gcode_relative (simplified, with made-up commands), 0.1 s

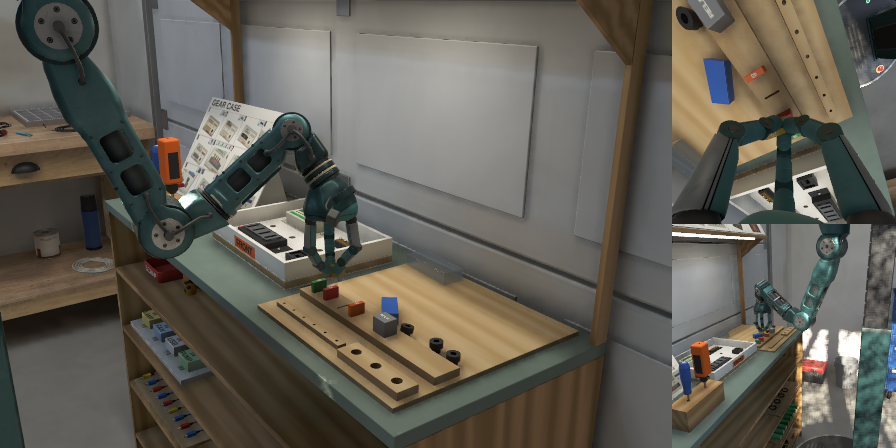R 460 -127 933, 0 0 -100, -50 87 -1, 3, tips 0 -12 151, 6 3 150, -10 6 152. Base. Camera -148 -1057 1389, 52 79 -32, 83 -56 -1

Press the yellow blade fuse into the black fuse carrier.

G91 G1 X1.4 Y22.6 Z4.8 A0.3 B-0.5 C0.0 S8.2
M100 (thumb) 0.0 2.1 -1.1
M100 (index) -2.0 -1.0 -2.1
M100 (middle) 2.0 -2.0 -2.0
